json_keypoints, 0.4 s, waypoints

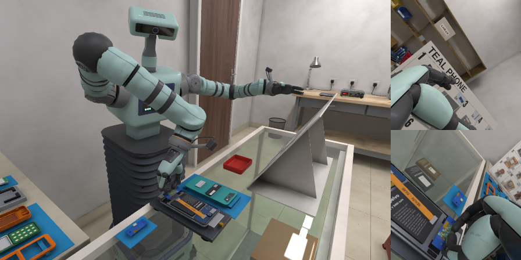R 508 -245 42, 0 0 -100, 8 -100 0, 1, tips 15 29 90, 16 46 92, 5 38 53. L 567 298 278, 40 -90 17, -92 -37 16, 81, tips 13 10 103, 18 -89 104, 3 -89 105. Base. Camera 889 -545 393, -65 68 -34, 71 70 2
{"right": {"points": [508.1, -245.5, 161.5, 507.4, -235.0, 41.5, 509.1, -255.6, 41.5], "thumb": [15.0, 28.6, 90.3], "index": [15.5, 46.0, 92.0], "middle": [5.5, 37.8, 53.2]}, "left": {"points": [519.6, 406.7, 256.7, 521.1, 279.8, 285.6, 613.1, 317.1, 269.5], "thumb": [12.7, 10.3, 103.3], "index": [17.8, -89.0, 104.3], "middle": [3.4, -89.5, 105.3]}, "base": [0.0, 0.0, 0.000]}

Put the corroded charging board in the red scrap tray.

{"right": {"points": [515.4, -87.9, 168.8, 511.6, -78.3, 48.9, 519.2, -96.8, 48.8], "thumb": [15.6, 33.5, 88.1], "index": [16.1, 41.1, 89.4], "middle": [5.5, 37.9, 53.2]}, "left": {"points": [519.7, 407.1, 256.6, 521.2, 280.2, 285.4, 613.2, 317.5, 269.3]}, "base": [0.1, 0.0, 0.000]}
